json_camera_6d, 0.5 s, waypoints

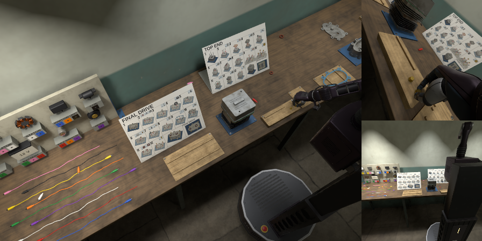R 671 -91 1563, 5 47 88, -83 -46 30, 0, tips 12 30 104, 14 48 105, 5 37 58, -8 34 52, -17 33 47. Base. Camera 1407, -5 -48 -88
{"arm": {"position": [0.671, -0.091, 1.563], "rotation": [-0.549, 0.748, -0.373, -0.834, -0.464, 0.298], "gripper": 0.000, "thumb": [0.012, 0.030, 0.104], "index": [0.014, 0.048, 0.105], "middle": [0.005, 0.037, 0.058], "ring": [-0.008, 0.034, 0.052], "little": [-0.017, 0.033, 0.047]}, "base": [0.000, 0.000, 0.000]}

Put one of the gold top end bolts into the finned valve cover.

{"arm": {"position": [0.669, -0.103, 1.540], "rotation": [-0.549, 0.748, -0.373, -0.834, -0.464, 0.298], "gripper": 0.001, "thumb": [0.014, 0.041, 0.101], "index": [0.015, 0.038, 0.102], "middle": [0.005, 0.037, 0.054], "ring": [-0.008, 0.034, 0.049], "little": [-0.017, 0.033, 0.045]}, "base": [0.000, 0.000, 0.000]}
